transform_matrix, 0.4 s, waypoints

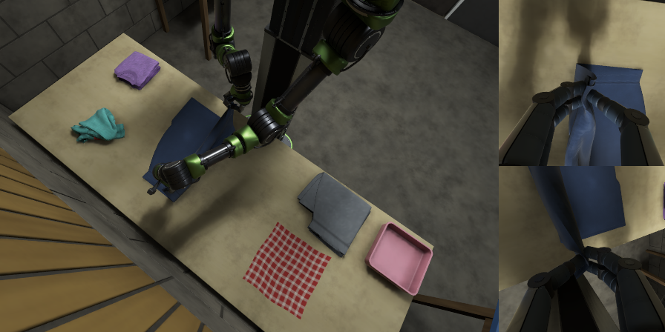R 250 -50 243, 3 -34 -94, -14 -93 33, 0, tips 0 -3 144, 12 11 146, -12 10 146. L 663 -42 159, 12 -1 -99, 0 -100 1, 0, tips 0 15 143, 12 -2 147, -12 -2 146. Base. Camera 728 304 1113, -33 -15 -93, -59 80 8
right matrix: 0.990 -0.136 0.034 0.250 -0.117 -0.935 -0.336 -0.050 0.078 0.328 -0.941 0.243; gripper: 0.000; thumb: 0.000 -0.003 0.144; index: 0.012 0.011 0.146; middle: -0.012 0.010 0.146
left matrix: 0.992 0.004 0.124 0.663 0.006 -1.000 -0.012 -0.042 0.123 0.013 -0.992 0.159; gripper: 0.000; thumb: 0.000 0.015 0.143; index: 0.012 -0.002 0.147; middle: -0.012 -0.002 0.146
base: 0.000 0.000 0.000

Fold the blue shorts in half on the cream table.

right matrix: 0.948 -0.313 0.049 0.250 -0.252 -0.837 -0.485 -0.092 0.193 0.448 -0.873 0.234; thumb: 0.000 0.018 0.131; index: 0.012 -0.008 0.137; middle: -0.012 -0.008 0.137
left matrix: 0.986 0.004 0.164 0.662 0.010 -0.999 -0.034 -0.066 0.164 0.035 -0.986 0.154; thumb: 0.000 -0.005 0.134; index: 0.012 0.016 0.137; middle: -0.012 0.015 0.136
